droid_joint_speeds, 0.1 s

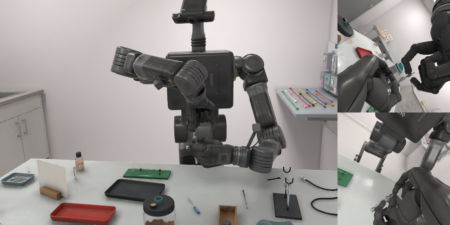R joints 104 9 -108 60 145 -102 -113, 436 -35 204, -6 -1 -100, -95 30 6, 2, tips 18 33 106, 18 57 108, 6 45 63, -10 41 56, -22 41 51. L joints 33 10 -27 74 118 -72 14, 434 -48 173, -67 -72 18, -73 68 0, 0, tips 19 -35 106, 19 -54 108, 7 -45 63, -10 -43 56, -22 -42 51. Torso joints 370. Base. Camera 1378 -68 502, -97 -5 -24, -4 100 -4

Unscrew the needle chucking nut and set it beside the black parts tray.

[-0.09, 0.76, 0.35, 0.89, -0.26, 1.24, 1.71, 0.92, 0.000, 0.000, 0.000, 0.000, 0.000, 0.000, 0.000, -0.001, 0.023, 0.000, -0.005, 0.022, 0.000, 0.000, 0.000, 0.00, 0.00, 0.00, -0.01, 0.00, -0.01, -0.01, 1.00, 0.000, 0.000, 0.000, 0.000, 0.000, 0.000, 0.000, 0.000, 0.000, 0.000, 0.000, 0.000, 0.000, 0.000, 0.000, 0.003, 0.000, 0.000, 0.00]
